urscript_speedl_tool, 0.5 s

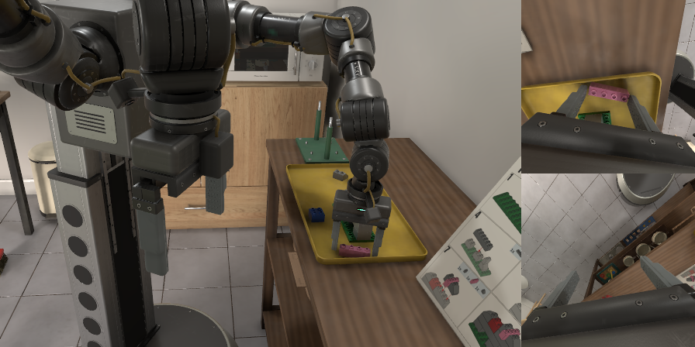R -66 281 411, 0 100 0, 38 0 92, 110. L 221 581 802, -1 100 0, -97 0 24, 74. Base. Camera 603, 2 46 89, 100 -4 0

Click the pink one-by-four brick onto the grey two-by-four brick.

speedl(in_tool([0.000, 0.000, 0.000, 0.00, 0.00, 0.00]), a=5) # right
rq_move(0) # right
speedl(in_tool([-0.001, 0.000, 0.000, 0.00, 0.00, 0.00]), a=5) # left
rq_move(186) # left
set_base([0.000, 0.000, 0.000])
